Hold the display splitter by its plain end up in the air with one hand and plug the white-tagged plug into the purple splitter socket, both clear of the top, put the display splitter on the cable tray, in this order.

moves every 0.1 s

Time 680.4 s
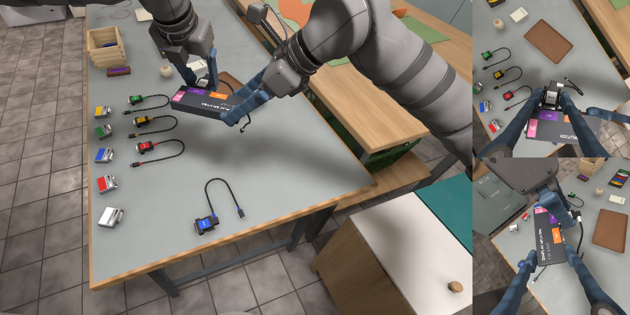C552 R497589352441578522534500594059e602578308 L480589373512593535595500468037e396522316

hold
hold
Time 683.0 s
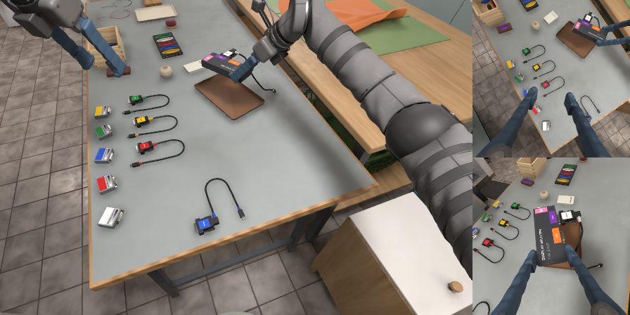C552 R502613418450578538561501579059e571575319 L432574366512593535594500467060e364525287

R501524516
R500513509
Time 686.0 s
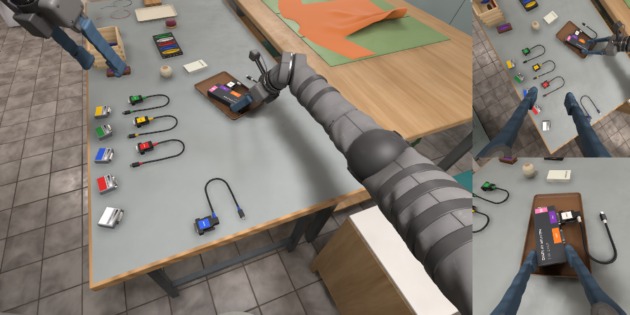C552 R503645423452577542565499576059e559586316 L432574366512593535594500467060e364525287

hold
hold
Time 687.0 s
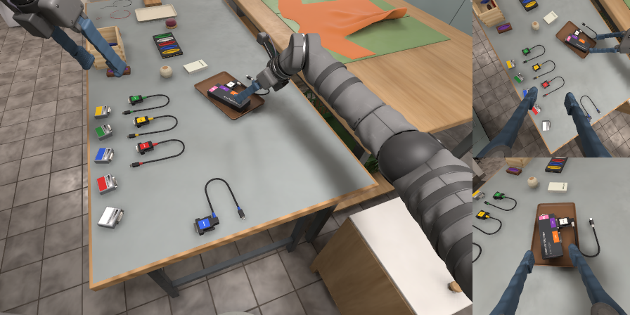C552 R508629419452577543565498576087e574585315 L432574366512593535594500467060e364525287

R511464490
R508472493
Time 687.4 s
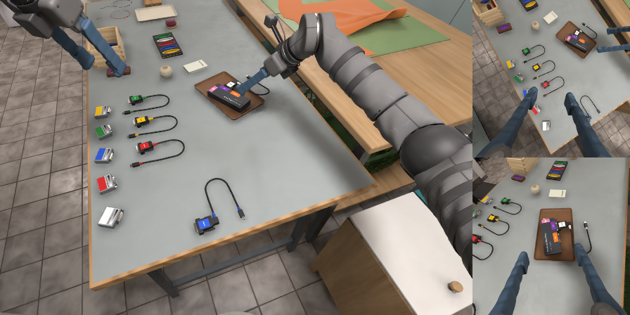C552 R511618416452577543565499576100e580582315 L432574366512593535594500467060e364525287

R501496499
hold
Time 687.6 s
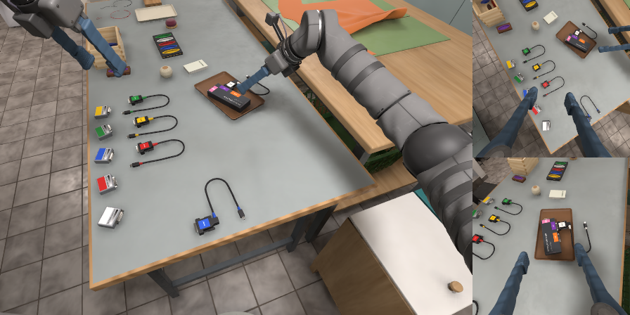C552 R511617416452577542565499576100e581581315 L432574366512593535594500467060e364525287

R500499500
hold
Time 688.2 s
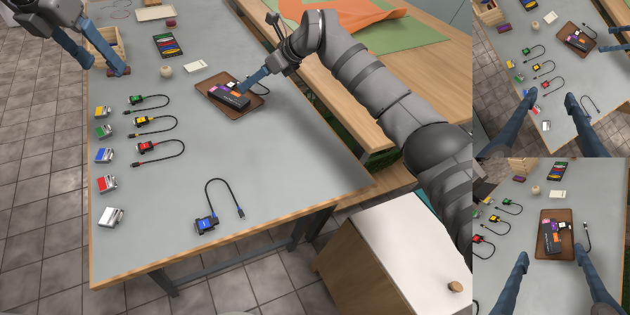C552 R511617415452577542565499576100e581581315 L432574366512593535594500467060e364525287

hold
hold
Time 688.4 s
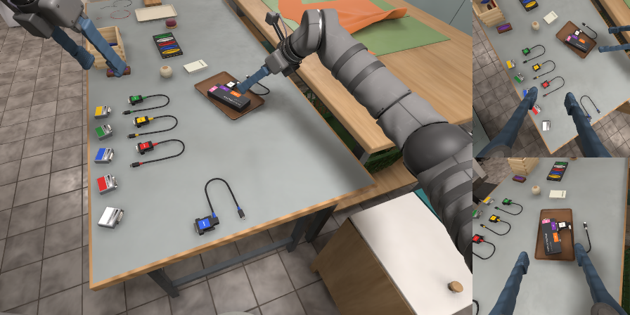C552 R511617415452577542565499576100e581581315 L432574366512593535594500467060e364525287

done
